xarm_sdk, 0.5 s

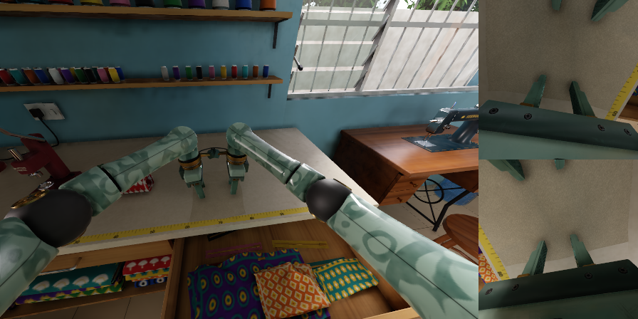R 653 -65 157, 0 12 -99, 100 -1 0, 43. L 653 49 157, 0 -12 -99, -100 0 0, 43. Base. Head -10 35. Camera 219 -15 586, 81 -14 -57, -17 -98 0
right.set_servo_cartesian([652.6, -65.1, 157.0, 179.9, -7.0, 89.6])
right.set_gripper_position(332)
left.set_servo_cartesian([652.8, 48.5, 157.4, -179.8, -7.0, -90.1])
left.set_gripper_position(332)
base.move(0.0, 0.0, 0.0)
head.move(-10.0, 35.0)

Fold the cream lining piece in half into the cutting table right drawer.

right.set_servo_cartesian([652.1, -64.2, 151.5, 179.9, -7.0, 89.6])
left.set_servo_cartesian([653.0, 47.7, 151.5, -179.8, -6.9, -90.1])
base.move(0.0, 0.2, 0.0)
head.move(-10.1, 35.0)
